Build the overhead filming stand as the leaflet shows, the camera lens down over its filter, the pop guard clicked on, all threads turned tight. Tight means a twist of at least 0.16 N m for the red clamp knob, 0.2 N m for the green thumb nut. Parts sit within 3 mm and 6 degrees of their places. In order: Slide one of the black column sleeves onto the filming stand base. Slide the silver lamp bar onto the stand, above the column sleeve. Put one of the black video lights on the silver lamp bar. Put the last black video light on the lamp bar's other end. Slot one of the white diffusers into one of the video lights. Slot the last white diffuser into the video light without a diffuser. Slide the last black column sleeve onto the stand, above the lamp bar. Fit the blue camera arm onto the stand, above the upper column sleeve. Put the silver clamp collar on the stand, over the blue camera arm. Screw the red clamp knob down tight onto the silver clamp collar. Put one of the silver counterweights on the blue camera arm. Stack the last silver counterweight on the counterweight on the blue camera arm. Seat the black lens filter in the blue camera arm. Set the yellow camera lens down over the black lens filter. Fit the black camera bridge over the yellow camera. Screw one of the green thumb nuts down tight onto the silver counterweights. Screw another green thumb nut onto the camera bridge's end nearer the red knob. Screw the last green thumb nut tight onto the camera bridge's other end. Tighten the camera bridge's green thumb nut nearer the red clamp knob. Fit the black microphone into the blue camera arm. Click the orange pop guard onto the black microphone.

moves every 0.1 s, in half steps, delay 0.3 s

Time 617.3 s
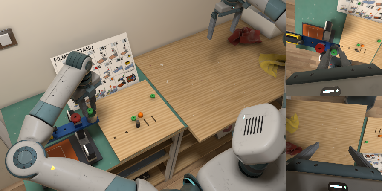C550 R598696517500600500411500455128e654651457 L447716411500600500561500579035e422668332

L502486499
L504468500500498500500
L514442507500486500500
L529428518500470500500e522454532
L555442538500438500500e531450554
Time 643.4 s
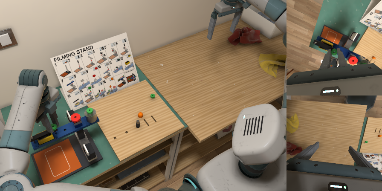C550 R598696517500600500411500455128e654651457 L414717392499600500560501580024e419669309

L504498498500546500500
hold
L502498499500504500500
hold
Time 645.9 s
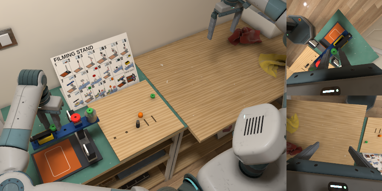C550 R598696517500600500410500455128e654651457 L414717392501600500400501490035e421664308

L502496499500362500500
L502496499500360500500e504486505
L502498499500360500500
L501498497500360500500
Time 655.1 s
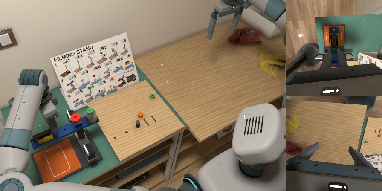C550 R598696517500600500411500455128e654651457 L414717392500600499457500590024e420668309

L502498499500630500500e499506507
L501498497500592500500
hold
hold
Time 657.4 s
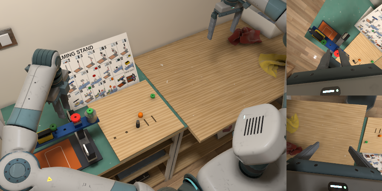C550 R598696517500600500410500455128e654651457 L430704406499600500506500600042e424657323

L600512584502406499500e544464590
L596532580502410499500e540476587
L590554576502416499500e537490584
L586568573502418499500e537498584
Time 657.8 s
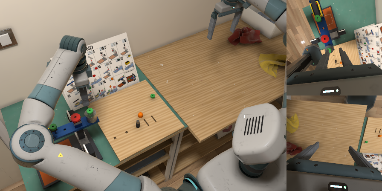C550 R598696517500600500411500455128e654651457 L448705421499600499451501587042e431650339

L584574572502420499500e540504585
L584574572502422499500e543506588
L584574572502422499500e547510589
L583574570502422499500e553512591
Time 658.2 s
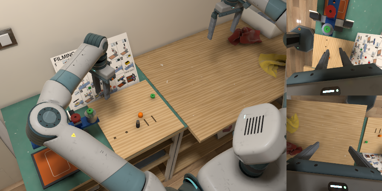C550 R598696517500600500411500455128e654651457 L463716434500600499415500553042e438648353

L583574570502422499500e557516591
L583576570502422499500e562520591
L583576570502422499500e566524592
L583576570502422499500e570528590
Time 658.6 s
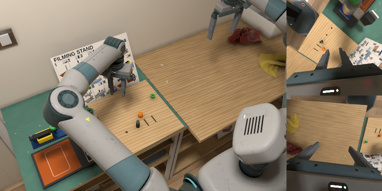C550 R598696517500600500411500455128e654651457 L478729447500600499400500509042e447650368

L581574570503422501500e575532588
L580576569503422501500e579538586
L580576569503422501500e584542584
L580578569502424499500e588550583
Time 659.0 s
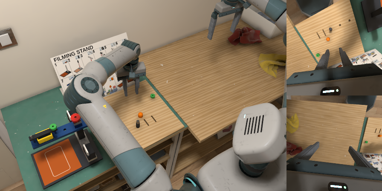C550 R598696517500600500411500455128e654651457 L492742460500600499407500463042e459653384

L580576569502424499500
L576572564502428499500
L567566557503436501500
L550550542503452501500e552564543
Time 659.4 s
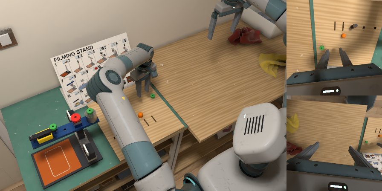C550 R598696517500600500411500455128e654651457 L506756472500600499434499425042e474661398

L533534527503468501500
L516516513502482499500
hold
hold
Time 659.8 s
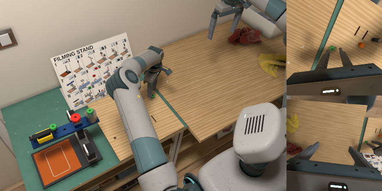C550 R598696518500600500411500455128e654651457 L516766480500600499461499408042e485670406

L501498497
hold
hold
hold
L497498497
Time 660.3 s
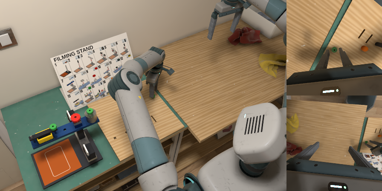C550 R598696517500600500410500455128e654651457 L517767481500600500464500407042e485671407

hold
L497498497
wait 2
L498510496
L498524494
L498536494
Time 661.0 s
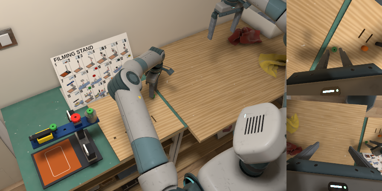C550 R598696517500600500411500455128e654651457 L517767481500600500464500407042e485671406

L498536496
L497526499
hold
hold
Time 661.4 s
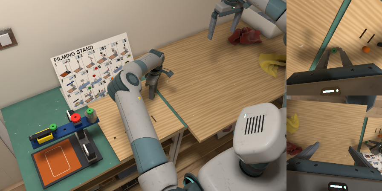C550 R598696517500600500411500455128e654651457 L517772481500600500464500407042e485675407

L500498496
L500498496503502501460
L500498496503500501460
L498498496500500500472
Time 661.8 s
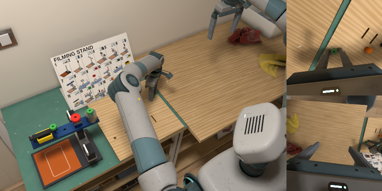C550 R598696517500600500411500455128e654651457 L517774481500600500464500407042e485676407

hold
hold
hold
L498486496
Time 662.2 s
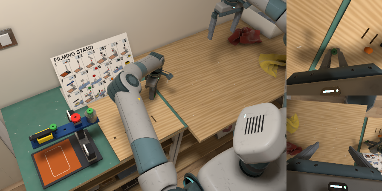C550 R598696517500600500411500455128e654651457 L516774481500600500464500407024e485676407

L492470492500498500500
L476448478502490499500
L456432462502484499500e458444467
L436422444500476500500e443430452
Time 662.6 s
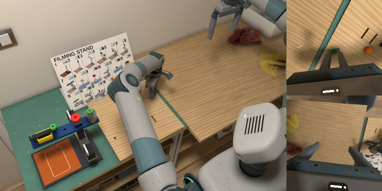C550 R598696517500600500411500455128e654651457 L516772481500600500464500407024e484675407

L424420432500470500500e435428442
L417420424497468499500e429432434
L414422423497466499500e423448428
L412422424497466499500e419462425
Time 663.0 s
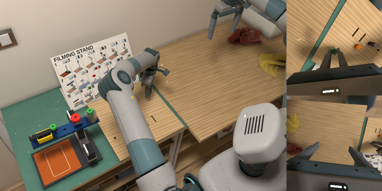C550 R598696517500600500411500455128e654651457 L507760473500600501476501403024e475662399

L412424424498466501500
L413422426500466500500
L412422424500468500500
L412424424497466499500
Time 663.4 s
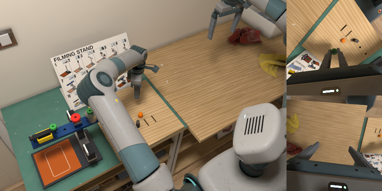C550 R598696517500600500410500455128e654651457 L492747461500600501497501400024e460653385

L412424424497466499500e439484415
L412424424497466499500
L412424424500466500500
L412426424498466501500
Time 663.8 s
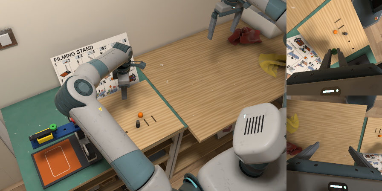C550 R598696517500600500411500455128e654651457 L477734448500600501517501401024e449646369

L414426423498466501500
L412426424498466501500e460500419
L412426424500466500500
L410434423500466500500
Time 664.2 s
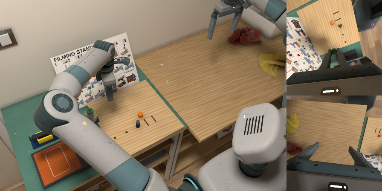C550 R598696517500600500411500455128e654651457 L461721435500600501537501407024e441642352

L406444420498464501500
L402466415498462501500e475506424
L401484413498462501500e468524422
L399496412500462500500e462542423
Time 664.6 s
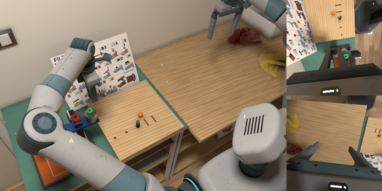C550 R598696517500600500411500455128e654651457 L445710422500600501555501417024e434643336

L398502410500460500500e465544426
L395504409498460501500
L396504411498460501500
L398506410498460501500
